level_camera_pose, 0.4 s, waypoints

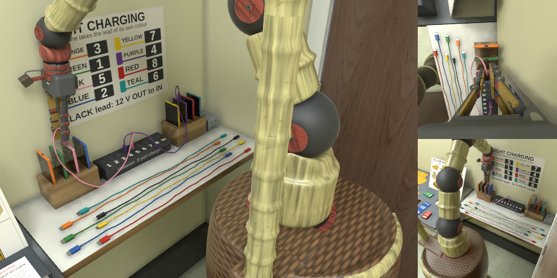R -407 496 871, -10 99 -7, -72 -2 69, 11. Base. Camera 695, 0 51 86, 100 0 0
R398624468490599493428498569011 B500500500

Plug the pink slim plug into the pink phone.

R398627468490599493428498569006
